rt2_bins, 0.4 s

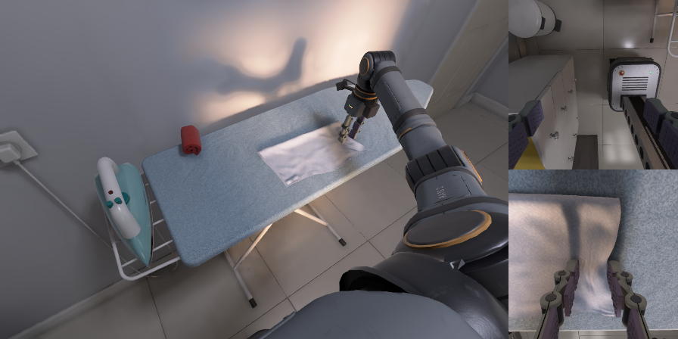R 464 -601 899, 0 2 -100, -6 -100 -2, 33. L 401 337 1132, 0 0 -100, 0 -100 0, 106. Camera 117 -40 1436, 55 -33 -77, -52 -85 0

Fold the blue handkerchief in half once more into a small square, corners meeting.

0 128 135 129 128 129 128 217 128 128 128 128 128 128 0
